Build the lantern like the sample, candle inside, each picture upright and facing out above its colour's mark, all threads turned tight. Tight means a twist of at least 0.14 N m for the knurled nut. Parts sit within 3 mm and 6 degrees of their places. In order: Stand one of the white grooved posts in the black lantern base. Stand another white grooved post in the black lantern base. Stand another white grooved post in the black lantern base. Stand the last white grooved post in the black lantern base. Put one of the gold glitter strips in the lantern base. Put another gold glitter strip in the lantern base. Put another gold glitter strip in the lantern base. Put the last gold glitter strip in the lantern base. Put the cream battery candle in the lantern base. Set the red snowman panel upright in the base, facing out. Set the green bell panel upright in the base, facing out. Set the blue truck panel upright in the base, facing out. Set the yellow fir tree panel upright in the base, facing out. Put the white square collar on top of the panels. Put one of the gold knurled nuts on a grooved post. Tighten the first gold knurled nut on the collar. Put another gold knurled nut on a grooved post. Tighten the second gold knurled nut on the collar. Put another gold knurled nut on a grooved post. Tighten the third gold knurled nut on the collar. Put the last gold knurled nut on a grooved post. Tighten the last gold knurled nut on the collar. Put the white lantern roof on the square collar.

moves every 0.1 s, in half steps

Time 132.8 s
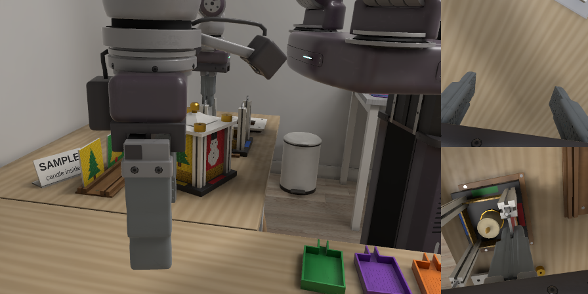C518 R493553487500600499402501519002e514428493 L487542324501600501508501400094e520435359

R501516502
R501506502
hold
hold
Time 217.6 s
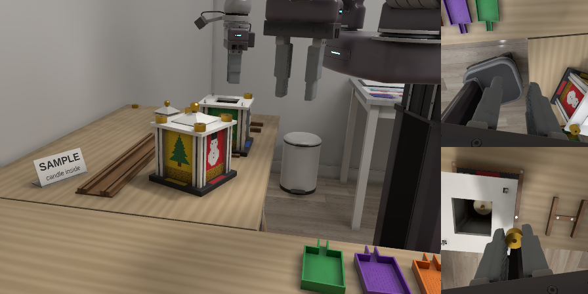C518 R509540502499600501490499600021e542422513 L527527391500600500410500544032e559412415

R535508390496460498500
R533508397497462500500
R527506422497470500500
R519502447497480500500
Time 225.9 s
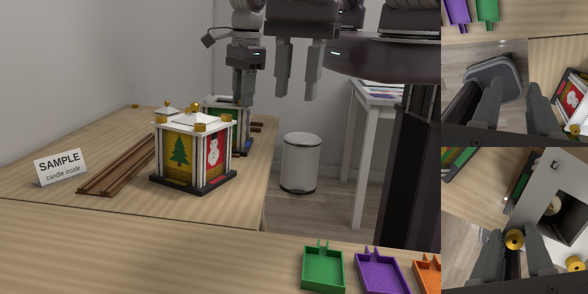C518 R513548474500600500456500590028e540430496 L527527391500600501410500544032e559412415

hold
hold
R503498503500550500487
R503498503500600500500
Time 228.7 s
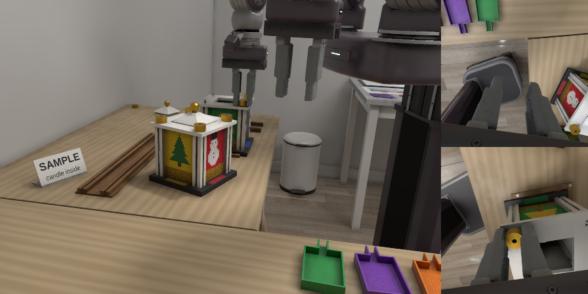C518 R514548474500600500405500531020e540430496 L527527391500600501410500544032e559412414

R501498502500574500500
R501498502500528500500
hold
hold
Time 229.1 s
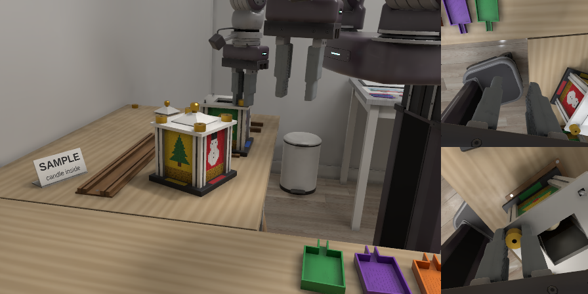C518 R514548474500600500420500560020e540430496 L527527391500600501410500544032e559412414

R501498502500450500510
R501498502500400500508
R501498502500380500500
R503498503500378500500
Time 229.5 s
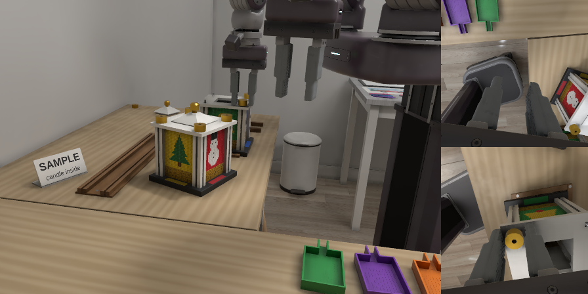C518 R513548474500600500400500508028e540430496 L527527391500600501410500544032e559412414

R503498503500378500500
R503500503500378500500
R501500502500376500500
R501498502500376500500
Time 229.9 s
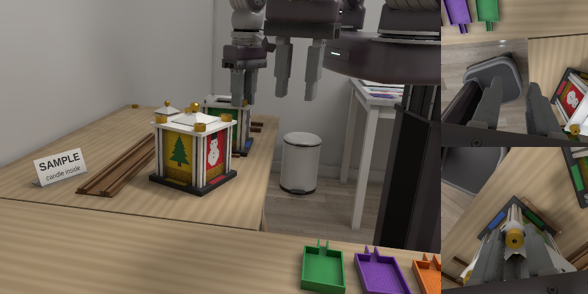C518 R514548474500600500432500427028e540430496 L527527391500600501410500544032e559412414

R501498502500378500500
R503498503500378500500
R503500503500378500500
R501498502500376500500e504504505 Le499500498
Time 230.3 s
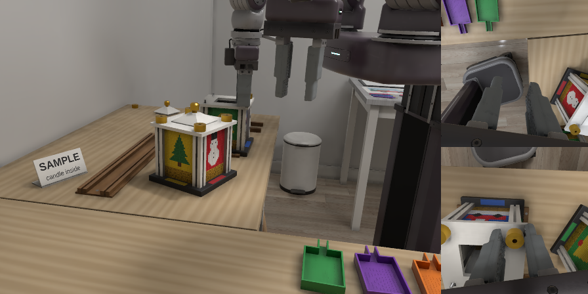C518 R514548474500600500514500401028e540430496 L527527391500600501410500544032e559412414

R501498502500376500500
R501498502498378501500
R503500503500378500500
R503498503500378500500
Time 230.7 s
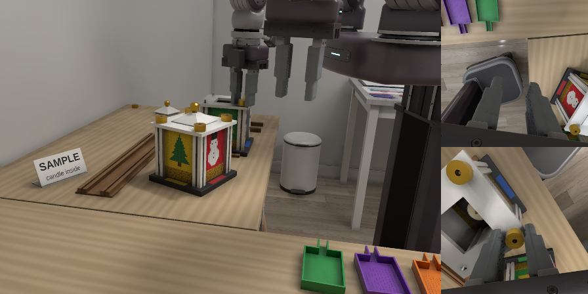C518 R514548474500600500586500449028e541430497 L527527391500600501410500544032e559411414

R501498502500378500500
R501498502500376500500
R501500502500376500500
R501500502498378501500
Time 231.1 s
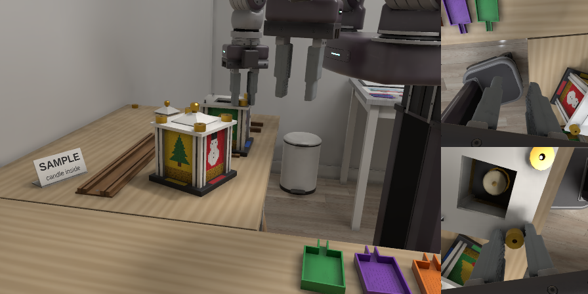C518 R514548474501600500593499536028e540430496 L527527391500600501410500544032e559411414

R501498502498378501500
R503498503500378500500
R503498503500378500500
R501498502498376501500
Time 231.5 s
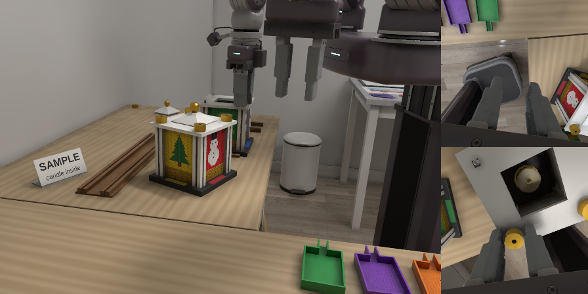C518 R514548474501600500532500595028e540430496 L527527391500600501410500544032e559411414

R501498502498376501500
R503498503498386501500
R503500503500426500500
hold
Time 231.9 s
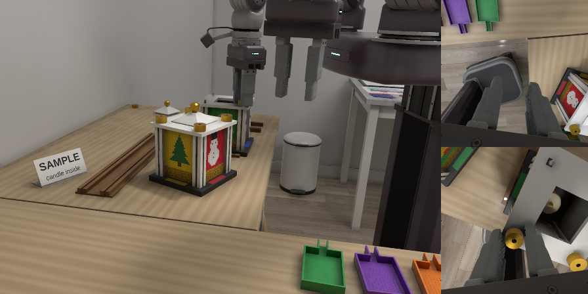C518 R514548474501600500458501591028e540430497 L527527391500600501410500544032e559411414

R501498502
hold
R501498502
hold
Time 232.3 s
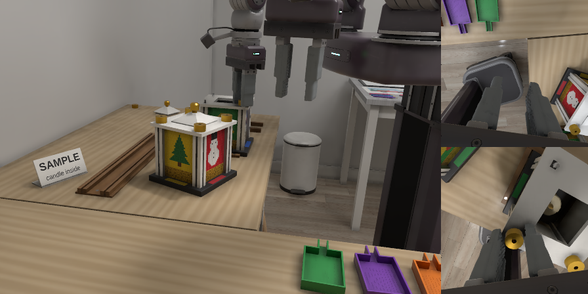C518 R514548474501600500456500590028e540430497 L527527391500600501410500544032e559411414

R501498502498526501487
R501498502500574500500
R503500503500608500500
R503500503500620500500
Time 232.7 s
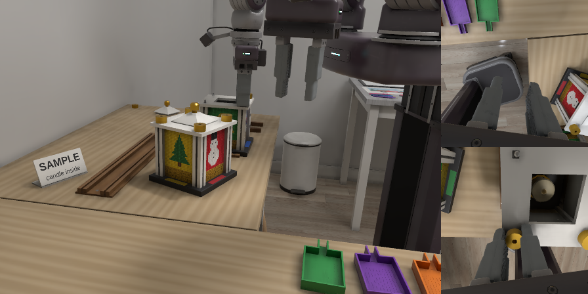C518 R513548474500600500510500599020e540430497 L527527391500600501410500544032e559411414

R503500503500624500493
R501500502500624500504
R501500502500624500500
R501500502499624498500
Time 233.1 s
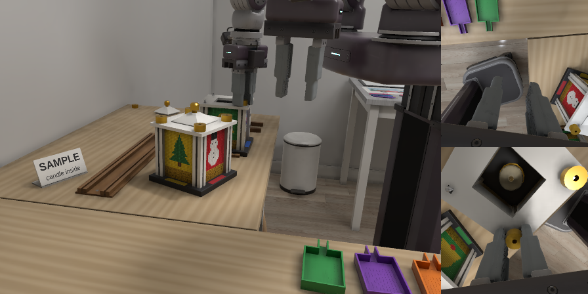C518 R514548474500600500584500553020e540430496 L527527391500600501410500544032e559411414

R501500502499622498500
R501500502502622499500
R501500502502624499500
R501500502499624498500
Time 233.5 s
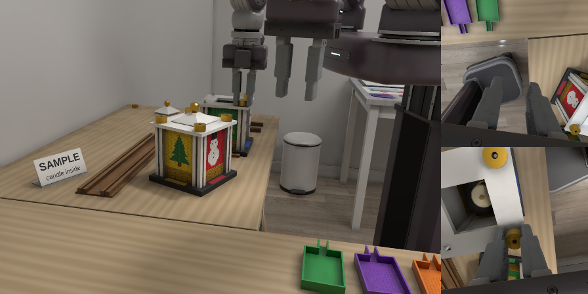C518 R514548474500600500595500468020e540430496 L527527391500600501410500544032e559411414

R501500502499622498500
R501500502500624500500
R501500502500622500500
R501500502500622500500
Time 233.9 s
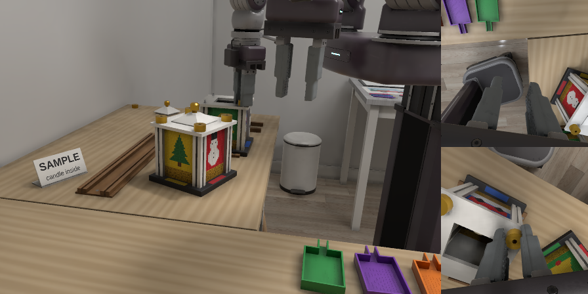C518 R514548474500600500535500406020e540430496 L527527391500600501410500544032e559411414

R501500502500624500500
R500498503500624500500
R500498503500622500500
R500500503500622500500
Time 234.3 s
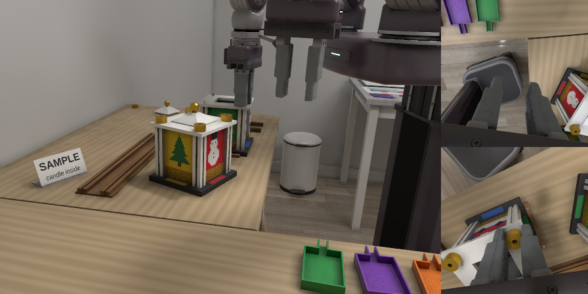C518 R514548474501600500448500414020e540430496 L527527391500600501410500544032e559411414

R501500502500624500500
R500498503500622500500
R500498503500622500500
R501498502500624500500
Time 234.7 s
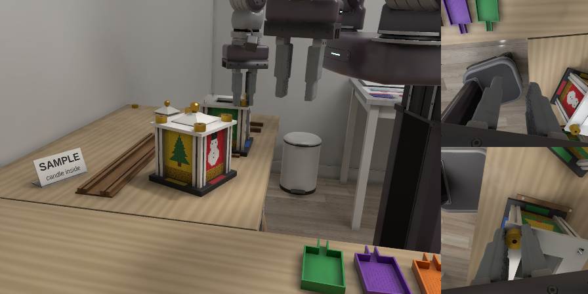C518 R514548474500600500403500475020e540430496 L527527391500600501410500544032e559411414

R501500502500624500500
R501498502500624500500
R501498502500596500500
R501498502500548500500
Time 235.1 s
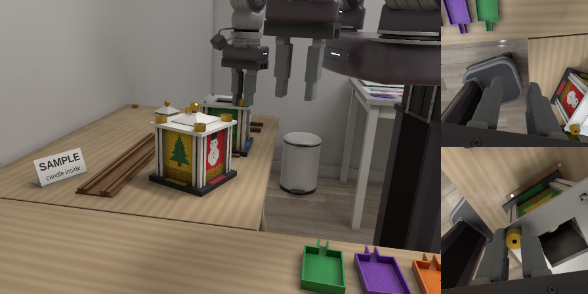C518 R514548474500600500419500558020e540430496 L527527391500600501410500544032e559411414

R501498502500514500500
hold
hold
R501498502500450500510
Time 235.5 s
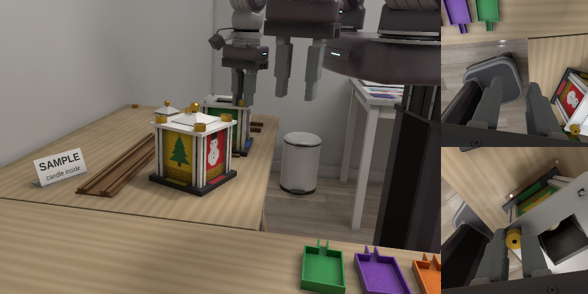C518 R514548474500600500418500557020e540430496 L527527391500600501410500544032e559411414

R501498502500400500508e504504505 Le499500498
R501498502500380500500
R503500503500378500500
R503500503500376500500
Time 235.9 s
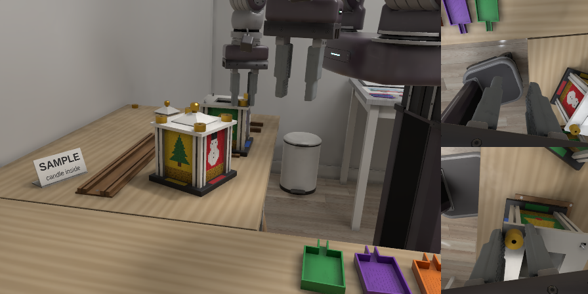C518 R513548474500600500401500485028e540430496 L527527391500600501410500544032e559411414

R503498503500378500500
R501498502500376500500
R501498502500376500500
R501498502500376500500
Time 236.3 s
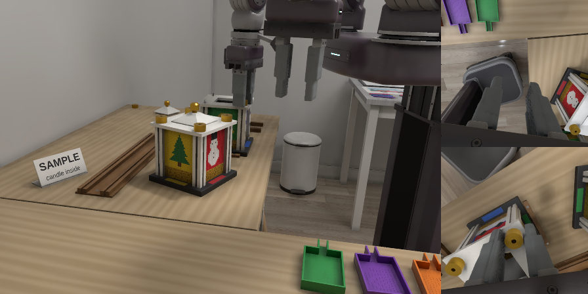C518 R513548474500600500460500408028e540430496 L527527391500600501410500544032e559411414

R503498503500378500500
R503500503500378500500
R501498502500378500500
R501498502500376500500
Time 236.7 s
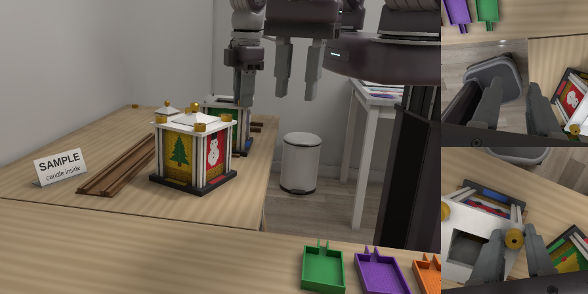C518 R513548474500600500545500411028e540430496 L527527391500600501410500544032e559411414

R501498502500376500500
R503500503500376500500
R501498502500378500500
R501498502500376500500
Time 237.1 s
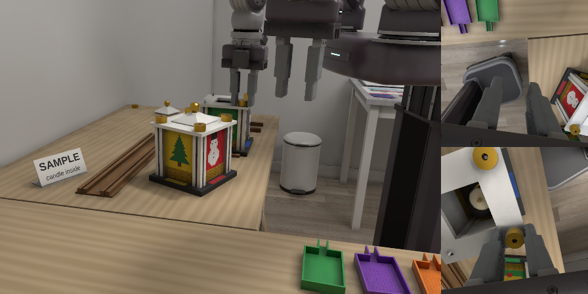C518 R513548474500600500598500480028e540430496 L527527391500600501410500544032e559411414

R501498502498378501500
R503500503498378501500
R503500503500378500500
R501498502500376500500
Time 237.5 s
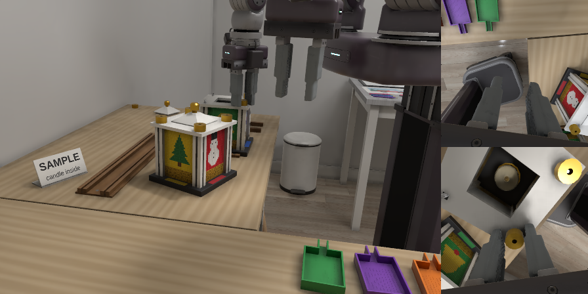C518 R514548474501600500577500564028e540430496 L527527391500600501410500544032e559411414

R501498502498378501500
R501498502498378501500
R503498503501378502500
R501498502501376502500
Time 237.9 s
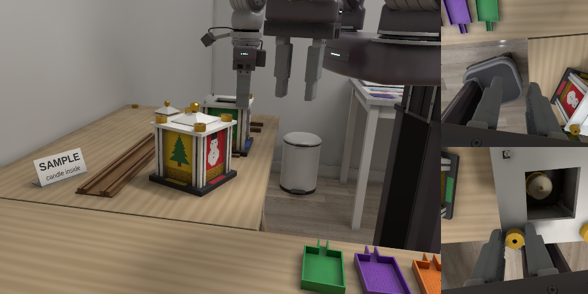C518 R514548474500600500498500600028e540430496 L527527391500600501410500544032e559411414

R501498502498386501500
R501500502497428500500
R503500503500470500500
hold
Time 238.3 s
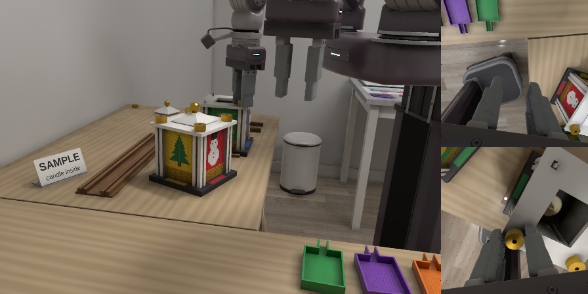C518 R514548474500600500455500589028e540430496 L527527391500600501410500544032e559411414

hold
R501498502500552500487
R501498502500600500500
R501498502500622500500
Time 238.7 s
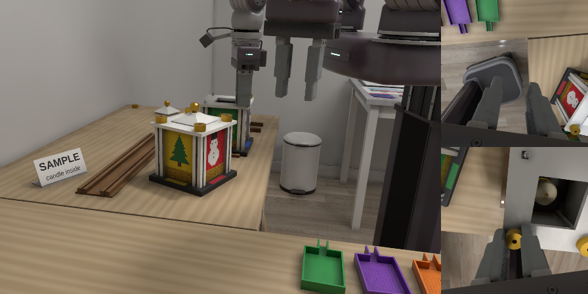C518 R513548474500600500499500600020e540430496 L527527391500600501410500544032e559411414

R501498502500622500500
R501498502500624500500
R501498502500624500493
R501498502500624500504
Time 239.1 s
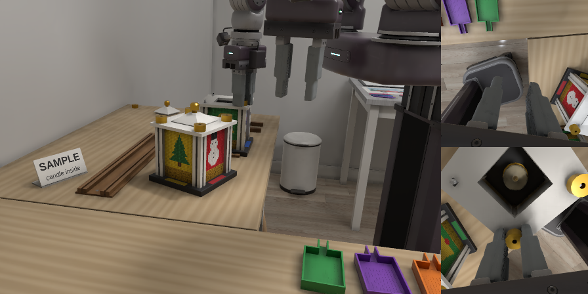C518 R514548474500600500578500563020e540430496 L527527391500600501410500544032e559411414

R501498502500624500500
R501498502500622500500e505504503 Le499500498
R501498502500622500500
R501498502500622500500
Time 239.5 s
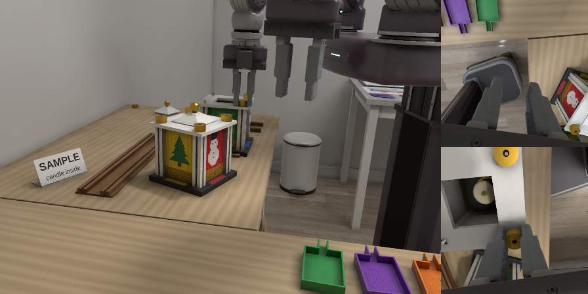C518 R514548474500600500598500479020e541430497 L527527391500600501410500544032e559411414

R501498502500624500500
R501498502500624500500
R501498502500624500500
R501498502500622500500
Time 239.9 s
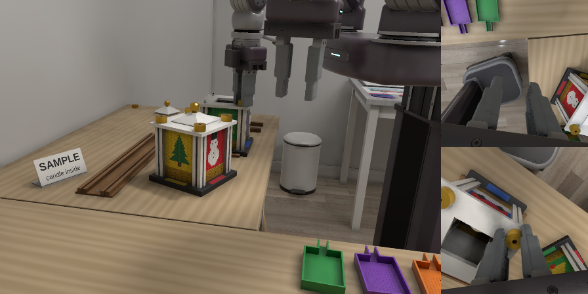C518 R514548474500600500544500410020e541430496 L527527391500600501410500544032e559411414

R501498502500622500500
R501498502500624500500
R501498502500622500500
R501498502500624500500
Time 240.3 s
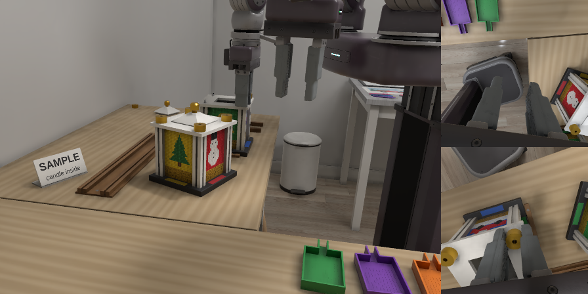C518 R514548474501600500458501409020e540430496 L527527391500600501410500544032e559411414

R500498503500624500500
R500498503500622500500
R501498502500622500500
R501498502500622500500
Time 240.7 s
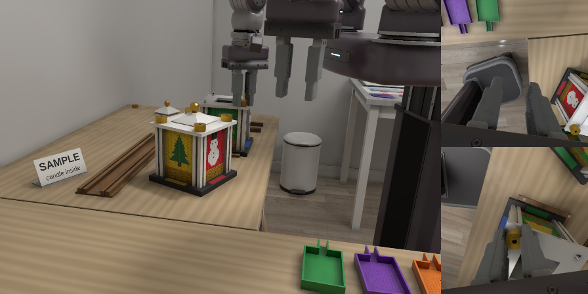C518 R514548474501600500403501476020e540430496 L527527391500600501410500544032e559411414

R501498502500622500500
R501498502500622500500
R501498502500616500500
R501498502500574500500
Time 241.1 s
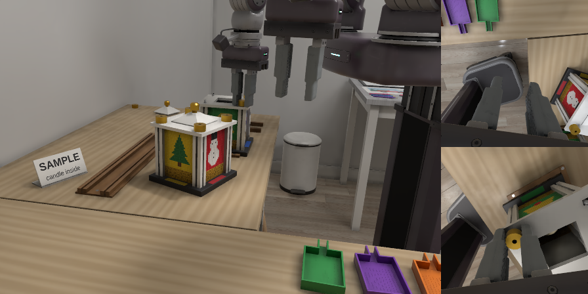C518 R514548474500600500417500556020e540430496 L527527391500600501410500544032e559411414

R501498502500530500500
hold
hold
R501498502500450500510
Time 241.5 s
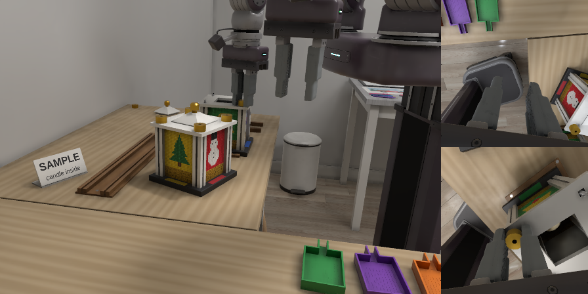C518 R514548474500600500418500558020e540430496 L527527391500600501410500544032e559411414

R503498503500400500508
R503498503500380500500
R503498503500380500500
R501498502500378500500
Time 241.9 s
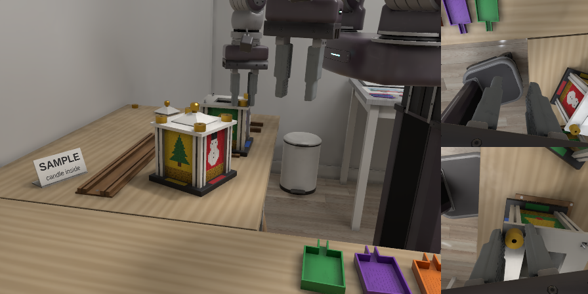C518 R514548474500600500403500475028e540430496 L527527391500600501410500544032e559411414

R501498502500380500500
R501500502500380500500
R503500503500378500500
R503498503500378500500
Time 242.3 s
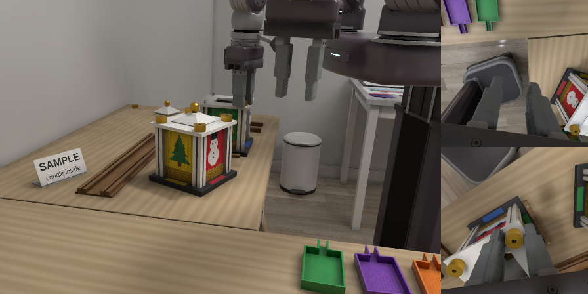C518 R514548474500600500457500410028e540430496 L527527391500600501410500544032e559411414

R501498502500380500500
R501498502500378500500
R501498502499378498500
R503498503500378500500
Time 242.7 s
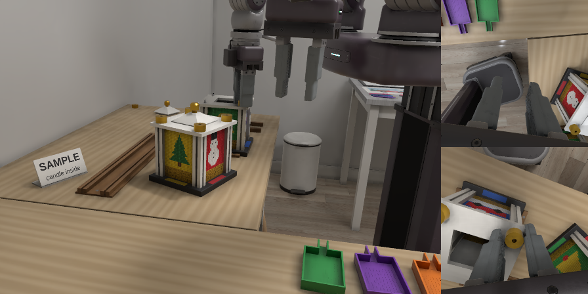C518 R513548474501600500543500410028e540430496 L527527391500600501410500544032e559411414

R501500502498380501500
R501500502498380501500
R503498503500378500500
R503498503500378500500
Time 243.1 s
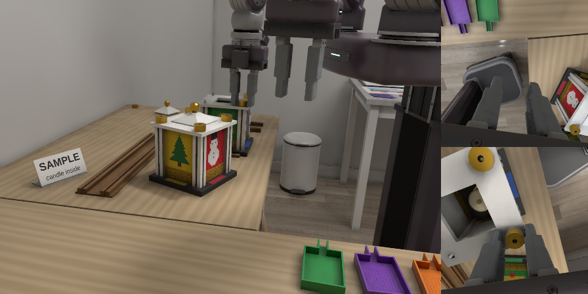C518 R514548474501600500597499476028e540430496 L527527391500600501410500544032e559411414

R501498502500380500500
R501498502501380502500
R501498502500378503500
R501498502498378501500
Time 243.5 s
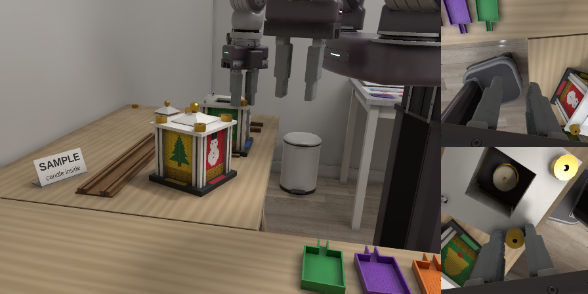C518 R513548474500600500580500559028e540430496 L527527391500600501410500544032e559411414

R503498503500386500500
R503500503500428500500
hold
R501498502
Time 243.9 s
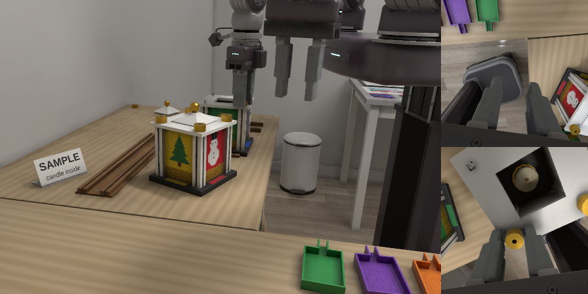C518 R514548474500600500548500588028e540430496 L527527391500600501410500544032e559411414

hold
R501498502500508500485
R501500502500550500500
R501498502500594500500
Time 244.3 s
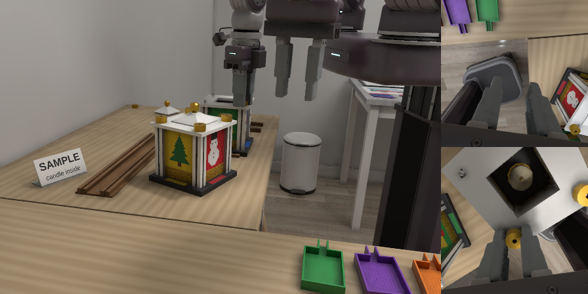C518 R514548474500600500567500574020e540430496 L527527391500600501410500544032e559411414

R501498502500618500500e505504503 Le499500498
R501498502500622500500
R501498502500624500490
R501498502500624500500
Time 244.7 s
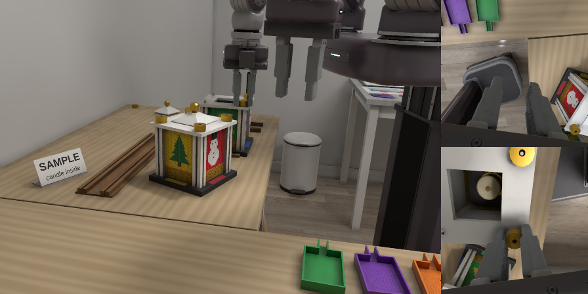C518 R514548474500600500600500494020e541430497 L527527391500600501410500544032e558411414

R501498502500622500500
R501498502500622500500
R501498502500622500500
R501498502499622498500
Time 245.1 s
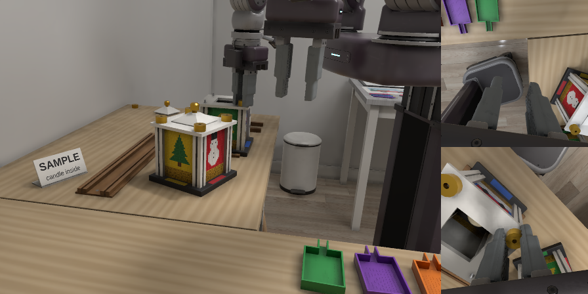C518 R514548474500600500558500419020e541430496 L527527391500600501410500544032e558411414

R501498502499624498500
R501498502500622500500
R501498502500622500500
R501498502500622500500
